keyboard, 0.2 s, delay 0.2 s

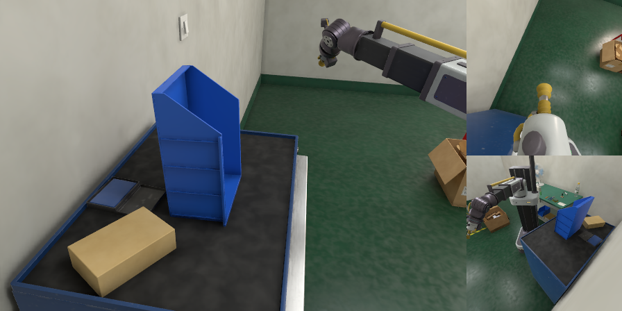R 313 341 1243, 3 66 75, 93 -29 22, 40. Camera 510, 1 50 87, 100 -2 0

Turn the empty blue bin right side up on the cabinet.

> a15 f1 s46 k5 q3 l1
